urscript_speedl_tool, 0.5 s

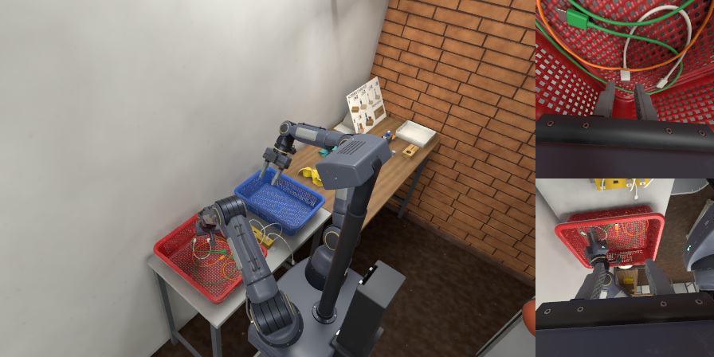R 60 1006 1146, -36 83 -43, 76 0 -65, 56. L -195 1305 1073, -8 94 33, -97 0 -23, 27. Base. Camera 2157, 4 66 75, 100 -6 0

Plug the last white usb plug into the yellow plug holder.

speedl(in_tool([0.000, 0.000, 0.000, 0.00, 0.00, 0.00]), a=5) # right
rq_move(125) # right
speedl(in_tool([-0.003, 0.001, 0.060, 0.02, 0.01, 0.06]), a=5) # left
rq_move(193) # left
set_base([0.000, 0.000, 0.000])
